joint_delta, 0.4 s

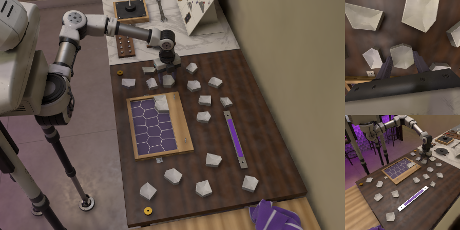R joints -87 103 105 96 79 74 -115, 643 350 25, 0 0 -100, 94 33 0, 53. Torso joints 638. Base. Camera 574 -752 1154, 5 62 -78, 100 -8 0

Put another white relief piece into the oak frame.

R492520479508481517517490 B500500500
